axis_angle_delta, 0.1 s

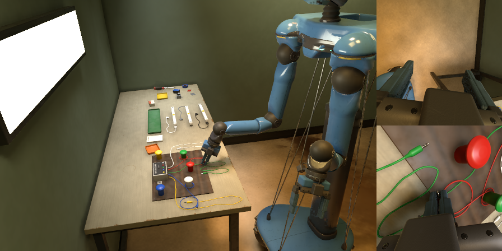R 547 -197 782, 40 -9 -91, 82 -40 40, 7. L 339 431 939, 32 26 -91, 93 -27 25, 94. Base. Camera 856 1098 1706, -16 -87 -46, -97 22 -7

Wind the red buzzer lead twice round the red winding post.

right position: 0.2 0.0 1.2; rotation: 0.35 -0.29 -0.89 2.2; gripper: 0.0
left position: 0.0 0.0 0.0; rotation: 0.17 0.98 -0.06 0.1
base: 0.0 0.0 0.0
